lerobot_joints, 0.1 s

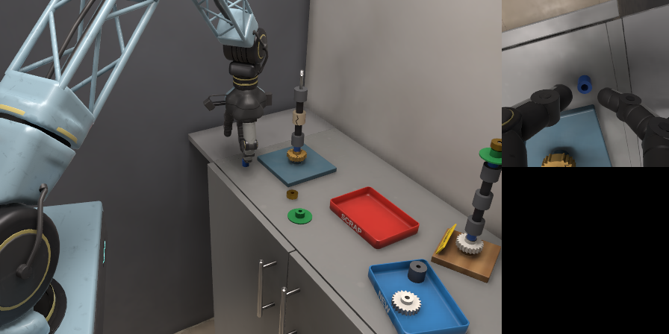R joints -54 49 3 85 -3 45 -32, 493 636 849, 1 1 -100, -1 100 1, 27, tips 0 -26 176, 30 102 172, 0 24 178, -30 106 172. Torso joints 479. Camera 276 -498 1514, 17 83 -53, 98 -20 1
{"j1.pos": -53.6, "j2.pos": 48.8, "j3.pos": 3.3, "j4.pos": 85.3, "j5.pos": -3.5, "j6.pos": 45.3, "j7.pos": -32.2, "grip.pos": 18, "thumb_x.pos": 0.0, "thumb_y.pos": -26.4, "thumb_z.pos": 175.8, "index_x.pos": 30.3, "index_y.pos": 102.1, "index_z.pos": 172.4, "middle_x.pos": 0.0, "middle_y.pos": 23.7, "middle_z.pos": 178.0, "ring_x.pos": -30.3, "ring_y.pos": 105.8, "ring_z.pos": 171.8, "t1.pos": 479.4}

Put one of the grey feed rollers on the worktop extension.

{"j1.pos": -52.6, "j2.pos": 45.0, "j3.pos": 3.7, "j4.pos": 84.9, "j5.pos": -3.5, "j6.pos": 49.7, "j7.pos": -32.9, "grip.pos": 31, "thumb_x.pos": 0.0, "thumb_y.pos": -38.4, "thumb_z.pos": 175.8, "index_x.pos": 30.3, "index_y.pos": 118.1, "index_z.pos": 162.4, "middle_x.pos": 0.0, "middle_y.pos": 35.6, "middle_z.pos": 178.0, "ring_x.pos": -30.3, "ring_y.pos": 117.8, "ring_z.pos": 163.8, "t1.pos": 479.5}
